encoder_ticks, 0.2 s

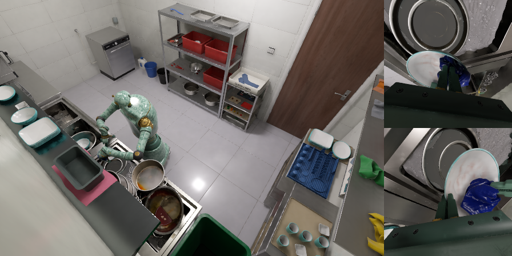R joints 67 18 -64 116 83 -115 141, 480 8 894, 36 29 -89, 32 86 41, 3. L joints 87 42 -75 99 116 -86 -32, 543 119 918, 9 -44 -89, 92 -30 24, 5. Torso joints 254. Base. Camera 620 1387 2499, -46 -46 -76, -71 70 1
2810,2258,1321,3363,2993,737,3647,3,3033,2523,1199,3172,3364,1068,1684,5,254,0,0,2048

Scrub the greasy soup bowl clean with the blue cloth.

2806,2262,1324,3372,2989,741,3643,0,3010,2578,1201,3238,3348,1083,1690,4,254,0,0,2048
